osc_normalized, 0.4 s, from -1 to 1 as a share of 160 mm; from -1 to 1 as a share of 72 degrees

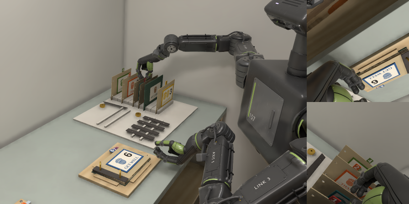R 335 -670 983, 6 -6 -100, 78 -62 9, 7, tips 15 37 124, 24 58 125, 6 59 125, -10 40 66, -22 39 59. L 359 -141 938, 83 -56 -1, 7 9 99, 15, tips 15 -32 125, 24 -62 125, 7 -61 125, -10 -40 66, -22 -40 59. Base. Camera 567 738 1528, -18 -89 -42, -98 17 7

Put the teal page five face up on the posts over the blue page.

[0.002, -0.001, -0.014, -0.002, -0.001, 0.000, 1.00, 0.001, 0.020, 0.003, 0.001, -0.036, 0.004, 0.000, -0.038, 0.003, 0.000, 0.000, 0.000, 0.000, 0.000, 0.000, 0.000, 0.000, 0.000, 0.000, 0.000, 0.000, 0.69, 0.000, 0.000, 0.000, 0.000, 0.000, 0.000, 0.000, 0.000, 0.000, 0.000, 0.000, 0.000, 0.000, 0.000, 0.000, 0.000, 0.000, 0.000]
